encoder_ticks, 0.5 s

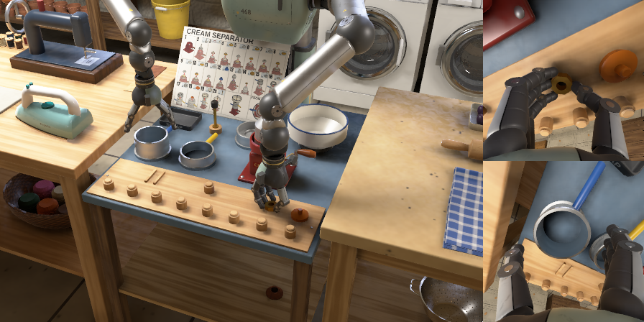R joints 106 49 -124 116 -66 1 29, 457 -264 96, -1 0 -100, -58 82 1, 126, tips 0 -76 145, 23 74 146, 0 74 147, -23 74 146. L joints 94 24 -126 75 -57 13 26, 602 205 19, -2 -1 -100, 47 88 -2, 28, tips 0 21 144, 23 -17 145, 0 -25 147, -23 -16 145. Torso joints 682. Base. Camera 1735 573 1010, -76 -31 -58, -37 93 -1
3257,2606,641,3370,1294,2054,2378,126,0,-76,145,23,74,146,0,74,147,-23,74,146,3115,2316,614,2899,1398,2193,2340,28,0,21,144,23,-17,145,0,-25,147,-23,-16,145,682,0,0,2048

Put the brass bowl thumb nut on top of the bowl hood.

3260,2607,642,3373,1292,2056,2379,126,0,-76,145,23,73,147,0,73,147,-23,74,146,3200,2343,628,2974,1347,2220,2377,13,0,9,140,23,-12,144,0,-8,142,-23,-11,144,680,0,0,2048
